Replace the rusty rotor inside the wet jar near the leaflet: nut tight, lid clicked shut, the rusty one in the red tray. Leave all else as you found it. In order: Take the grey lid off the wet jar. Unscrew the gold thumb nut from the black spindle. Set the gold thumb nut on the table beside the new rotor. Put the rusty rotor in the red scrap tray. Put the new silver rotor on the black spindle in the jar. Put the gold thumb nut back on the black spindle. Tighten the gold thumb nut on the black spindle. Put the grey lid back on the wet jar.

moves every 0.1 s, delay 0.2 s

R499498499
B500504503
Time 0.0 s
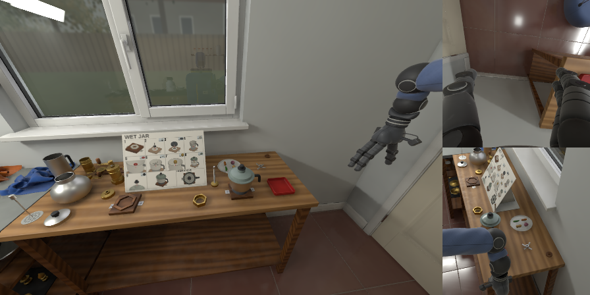C529 R671596386500600501402500483152t500408677i515590678m485590678e670484277

B500515509
B500529517
B499542525
B498552531
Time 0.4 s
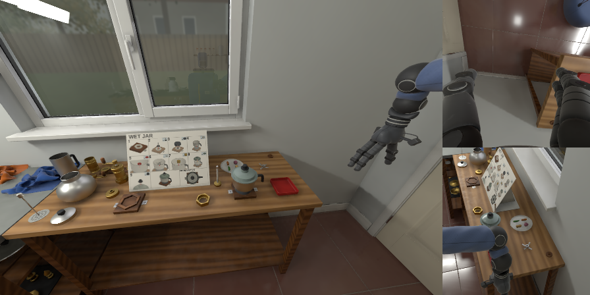C529 R670596386499600500402499483152t500408677i515590678m485590678e668483277

B498557534
B498559536
B498557535
B499551531
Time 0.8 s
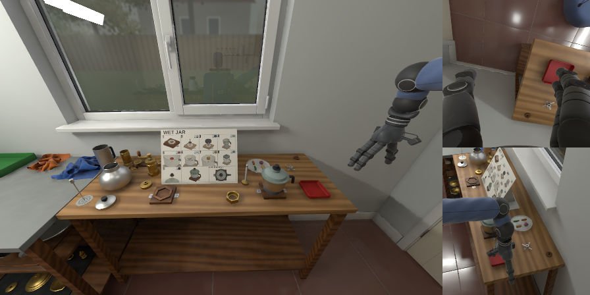C529 R671595386500600500402500483152t500408677i515590678m485590678e670483277

B500540525
B500529518
B500514508
hold
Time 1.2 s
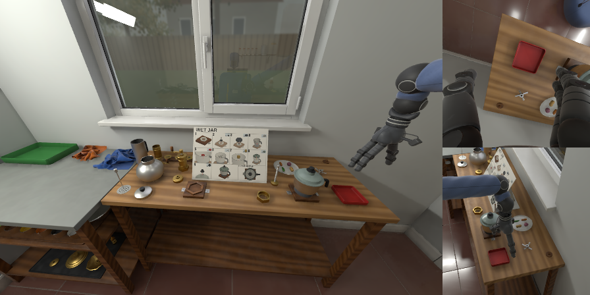C529 R672595386500600500401500483152t500408677i515590678m485590678e674484277

hold
hold
hold
hold
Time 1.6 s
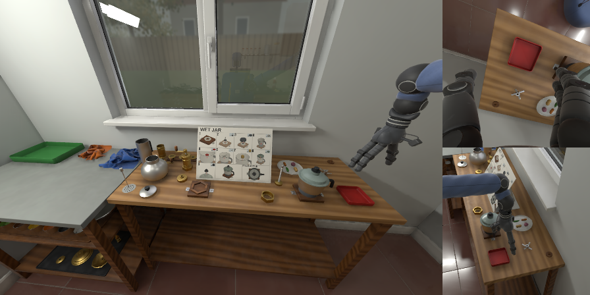C529 R671596386500600500401500483152t500408677i515590678m485590678e670484278

hold
hold
R493498499t500502500i500498500m500498500e494493504
R484496499t500511500i500489500m500489500e488484505
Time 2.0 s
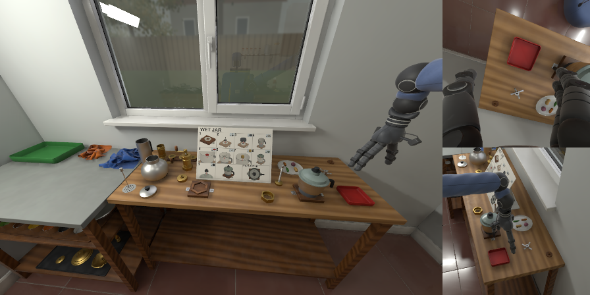C529 R671595386500600500402500483152t500408677i515590678m485590678e670484278

R474494498t500512500i500488500m500488500e489487505
R466493498t500510499i500489499m500489499e494495505
R459493498500500500500t500508499i500490499m500490499
R453492498t500507500i500489500m500489500
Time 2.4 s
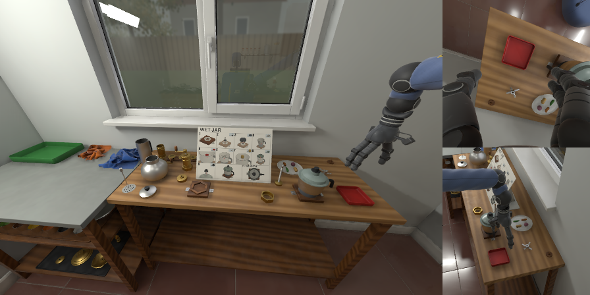C529 R661594386500600500401500483134t500420677i515577678m485577678e666477278

R449492498t500506500i500488500m500488500
R447491498t500506500i500495500m500495500
R447492498t500507500i500495500m500495500
R449492498t500508500
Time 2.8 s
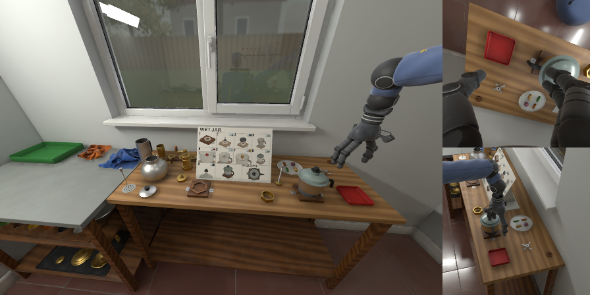C529 R642592386501600500401501483115t500428677i515565678m485565678e663475280

R449493499t500507501i500490500m500490500
R452495499t500499500i500499500m500499500
R459500499t500504500i500496500m500496500e498506516
R469506498t500501499i500503500m500503500e502510514
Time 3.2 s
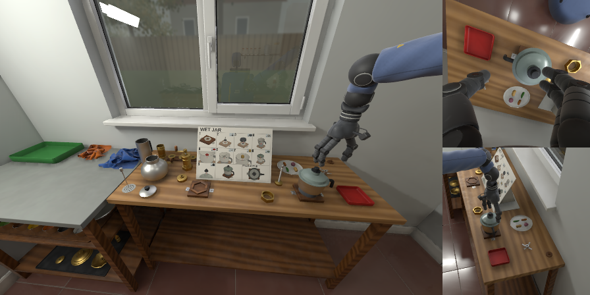C529 R618589385501600500402501483100t500436677i515559678m485559678e657470287

R484510499e504510510
R494509499t500499500
R498505499
Rm500501500
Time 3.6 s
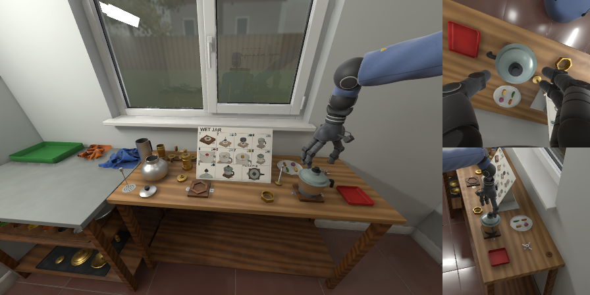C529 R610593385501600500401501483102t500437676i515561678m485561678e657473291

hold
hold
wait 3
R498498498
R498497498
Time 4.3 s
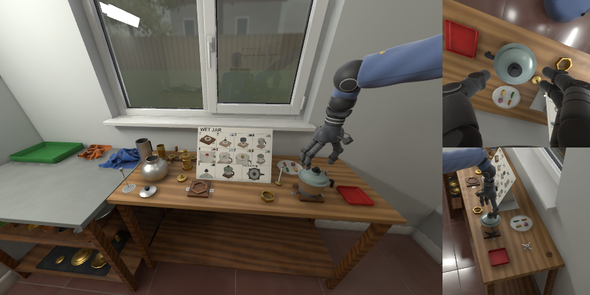C529 R610594385500600500402500483103t500436677i515561678m485562678e658473291

R498497498
hold
hold
R501506499
R502515498
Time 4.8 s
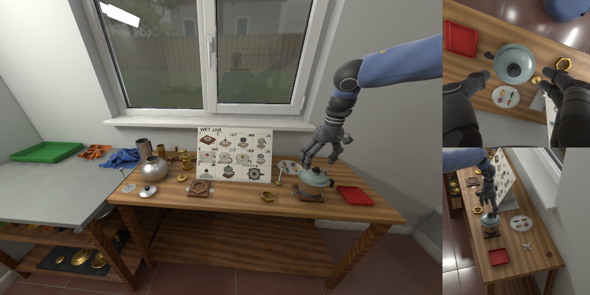C529 R609593385500600500402500483103t500436677i515561678m485562678e657473291

R502523498
R502527499
R501524499
R500517498
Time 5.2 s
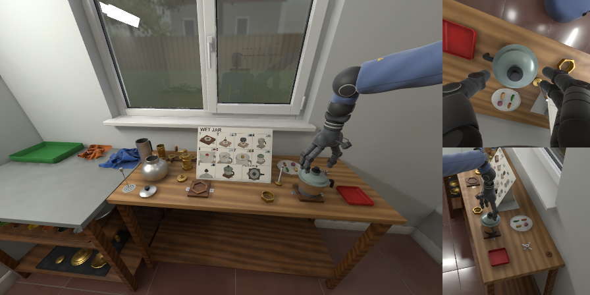C529 R610601385500600500402500483103t500436677i515561678m485562678e660478294

R499511498
R499507498
R499505499
R499504499
